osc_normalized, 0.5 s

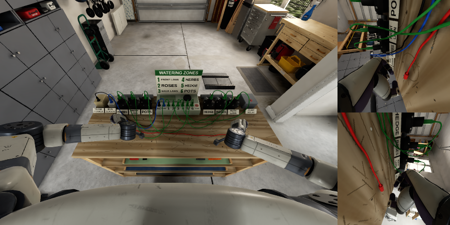R 433 -433 927, -1 -79 -61, 100 -1 0, 10, tips 18 29 106, 17 65 108, 7 44 74, -10 40 66, -21 39 59. L 469 331 927, -1 79 -61, -100 -2 0, 10, tips 17 -29 106, 18 -65 108, 6 -43 74, -10 -40 66, -22 -39 59. Base. Head 0 53. Camera 125 0 1519, 60 0 -80, 0 -100 0

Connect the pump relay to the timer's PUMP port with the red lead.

[-0.001, 0.003, -0.072, 0.000, 0.000, 0.000, 0.79, 0.000, 0.000, 0.000, 0.000, 0.000, 0.000, 0.000, 0.000, 0.000, 0.000, 0.000, 0.000, 0.000, 0.000, 0.000, 0.001, 0.003, -0.072, -0.002, 0.002, 0.005, 0.80, 0.000, 0.000, 0.000, 0.000, 0.000, 0.000, 0.000, 0.000, 0.000, 0.000, 0.000, 0.000, 0.000, 0.000, 0.000, 0.000, 0.000, 0.000, 0.000, 0.000]
